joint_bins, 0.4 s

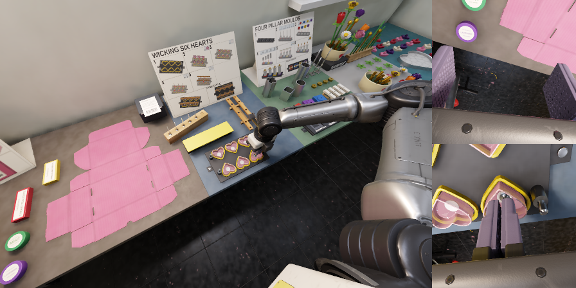R joints 95 77 -116 126 78 -72 60, 370 -374 838, 0 0 -100, -17 -99 0, 1. L joints 101 48 -93 69 95 -98 21, 620 407 1043, 0 0 -100, 0 -100 0, 94. Torso joints 264. Camera 215 -42 1399, 42 -32 -85, -61 -79 0

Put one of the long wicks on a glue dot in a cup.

128 128 129 128 128 127 128 7 128 128 128 128 128 128 128 255 128
